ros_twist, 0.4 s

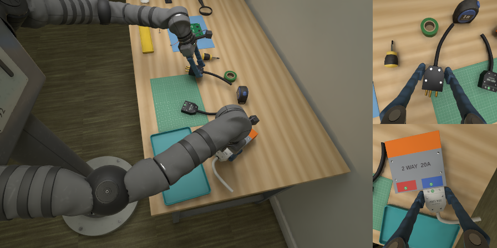R 713 -18 855, 14 12 -98, 66 -75 1, 54. L 630 390 859, 41 -9 -91, -21 -98 0, 54. Camera 536 -323 1561, 4 51 -86, 100 0 4

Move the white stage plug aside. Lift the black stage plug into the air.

right_twist: {linear: {x: -0.007, y: -0.010, z: 0.005}, angular: {x: 0.03, y: -0.01, z: -0.66}}
right_gripper: {position: 0.044}
left_twist: {linear: {x: -0.006, y: -0.052, z: 0.063}, angular: {x: -0.02, y: 0.04, z: 0.31}}
left_gripper: {position: 0.044}
